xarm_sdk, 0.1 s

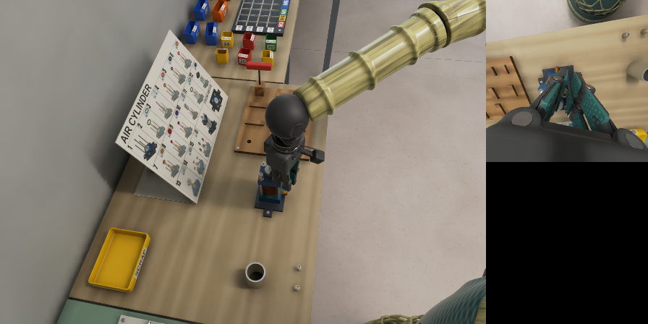R 601 -160 143, 0 0 -100, 10 99 0, 11. Base. Camera 403 275 921, 33 -46 -83, -86 -51 -7
arm.set_servo_cartesian([600.8, -159.9, 143.4, 179.8, -0.2, 174.1])
arm.set_gripper_position(81)
base.move(0.0, 0.0, 0.0)

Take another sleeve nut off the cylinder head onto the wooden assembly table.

arm.set_servo_cartesian([600.6, -164.5, 143.1, 179.8, -0.2, 186.7])
arm.set_gripper_position(0)
base.move(0.1, 0.0, 0.0)
